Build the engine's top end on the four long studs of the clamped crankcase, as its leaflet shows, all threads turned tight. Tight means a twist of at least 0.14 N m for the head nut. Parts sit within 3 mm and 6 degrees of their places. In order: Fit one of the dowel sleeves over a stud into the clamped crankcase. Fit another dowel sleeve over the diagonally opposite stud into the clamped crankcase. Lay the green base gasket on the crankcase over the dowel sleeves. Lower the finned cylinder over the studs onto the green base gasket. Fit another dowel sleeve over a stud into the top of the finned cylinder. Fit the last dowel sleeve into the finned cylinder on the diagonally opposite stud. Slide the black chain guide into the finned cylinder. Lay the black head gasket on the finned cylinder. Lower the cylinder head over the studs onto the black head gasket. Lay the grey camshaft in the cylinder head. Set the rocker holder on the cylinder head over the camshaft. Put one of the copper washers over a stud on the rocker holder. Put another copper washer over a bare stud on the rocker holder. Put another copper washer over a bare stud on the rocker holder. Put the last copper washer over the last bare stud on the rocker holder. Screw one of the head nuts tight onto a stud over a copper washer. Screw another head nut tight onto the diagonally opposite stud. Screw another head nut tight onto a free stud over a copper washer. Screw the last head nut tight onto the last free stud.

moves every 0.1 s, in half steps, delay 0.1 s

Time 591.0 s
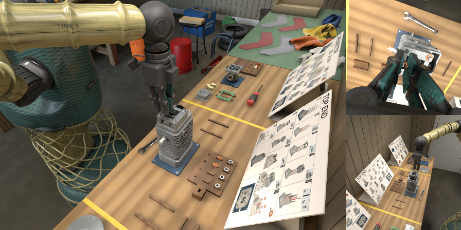C541 R485598376500600499555500583009e375527333

R491520507
R498516502
R500510502
hold
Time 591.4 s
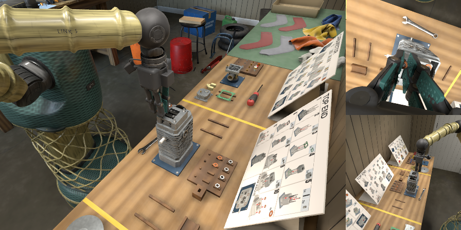C541 R483602377499600500556500583009e373528332

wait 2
R500500500
R500504500
R500506500
R500508502
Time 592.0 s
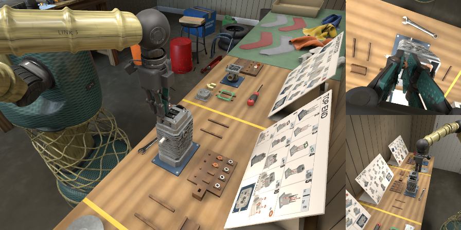C541 R483603378499600500556500583009e373528332

R500508502
R500508502
R500506500
R500504500
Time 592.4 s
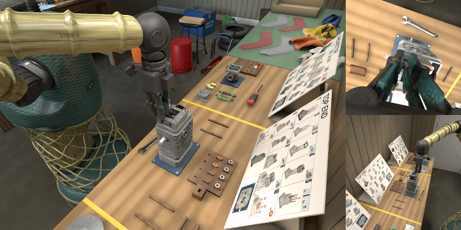C541 R483605378499600500556500583009e374528332

hold
hold
hold
R500500502500500500512
hold
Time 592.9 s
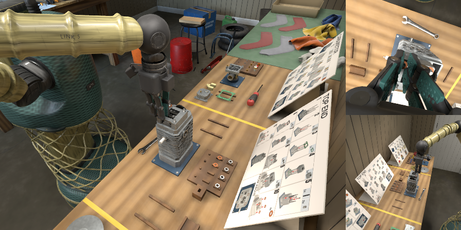C541 R483605378499600500556500583009e374528332

hold
R500498500
hold
hold
hold
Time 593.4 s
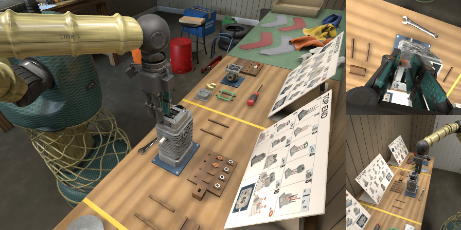C541 R483605378499600500556500583022e374528332

R502482500
R508464499500500500503e500494504
R539464492e525496511
R574478482500500500504e556498520
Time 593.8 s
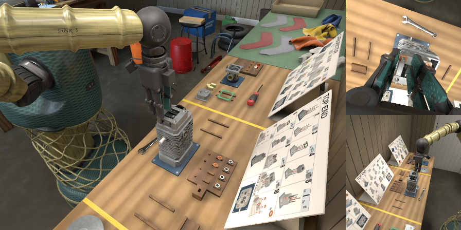C541 R485600377500600500555500583025e374528332

R601496472e578504524
R610508469e588512527
R604534470498500498503e588522523
R591562475e581532514
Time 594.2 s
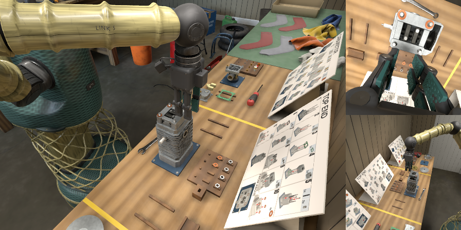C541 R507600371499600501556500583031e389529338

R568588481e566538505
R548606487e555542498
R537614490e547544493
R533614491e545546493
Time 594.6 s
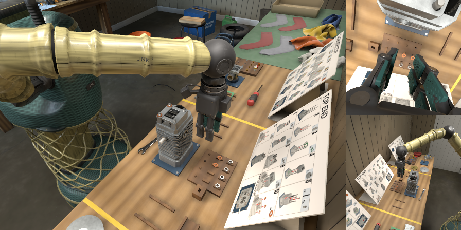C541 R520620367499600500556501583032e405537340

R529610493e541546494
R523598492e537542496
R517574494e528532499
R512550497e518522500
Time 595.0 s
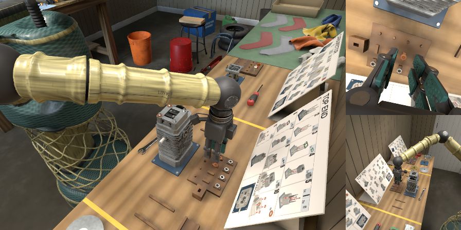C541 R526643366499600500556501583032e415547339

R506528501
R504514500
R502506500
hold
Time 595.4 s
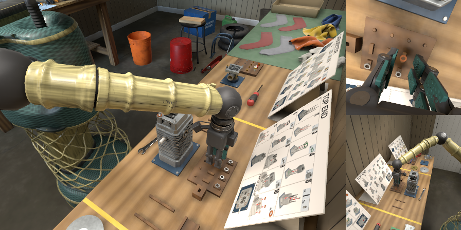C541 R528648365500600500556500583032e418550339

hold
hold
R498516500500500500491
R498530500500500500490
R500534500
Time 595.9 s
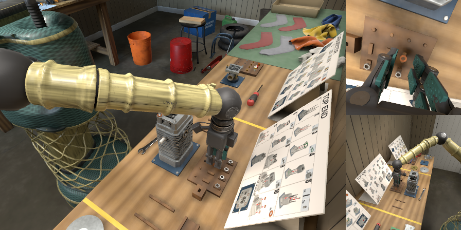C541 R528650365500600500556500583028e418550339

R500528502
R500516502
hold
hold
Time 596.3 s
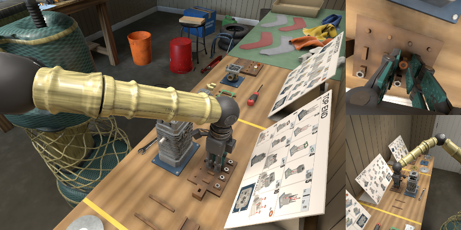C541 R528656365500600500555500583022e420552339

R500498500500500500487
hold
hold
hold
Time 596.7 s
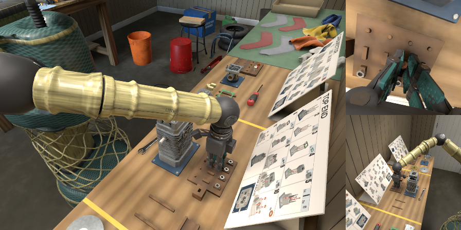C541 R528656365500600500555500583011e420552339

hold
hold
R500480502e494498495
R498456502e488488497
R492426503e478470502
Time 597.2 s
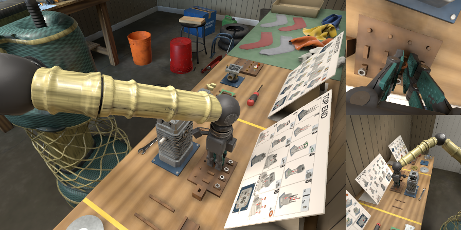C541 R528653365500600500555500583011e419552338

R485404505e468460503
R479388504e461454504
R476382504e459452506
R476378504e459454508
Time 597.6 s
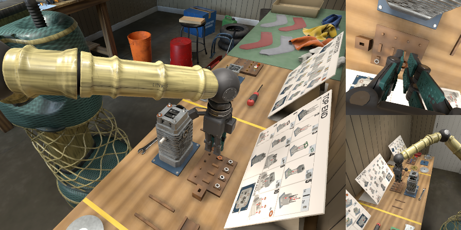C541 R524631366500600500556500583011e412544339

R473378505e461456508
R463386506e455458505
R449396509e445458502
R420428514e427466488
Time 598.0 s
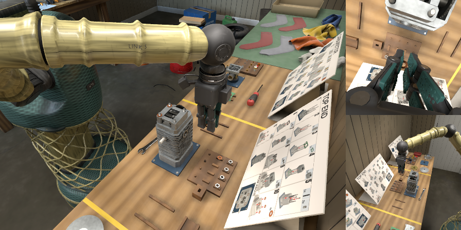C541 R517606367500600500555500583011e402534340

R400464516e412478475
R406492514e420490472
R427506511e442498476
R461518508
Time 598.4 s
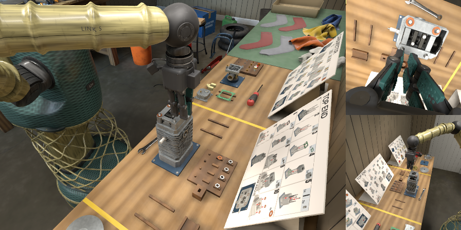C541 R498598369501600500556500583011e385529335

R485522505
R498518502
R500512500
hold
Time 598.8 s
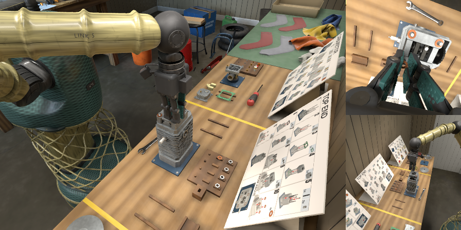C541 R494602370500600500555500583011e381529333

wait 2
R500502502
R500506502
R500508502
R500508500
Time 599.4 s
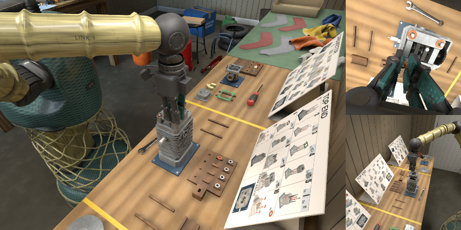C541 R494603370500600500556500583011e381529333

R500508500
R500508502
R502506502
hold
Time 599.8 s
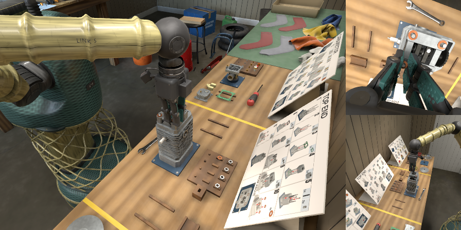C541 R494605370500600500555500583011e381530333

hold
hold
R500498500500500500511
hold
hold
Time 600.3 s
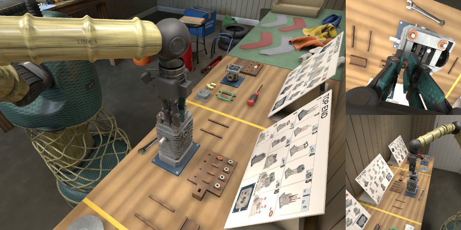C541 R494605370500600500555500583011e381530333

hold
R500500502
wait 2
R500482500
R506468501500500500503e501496506
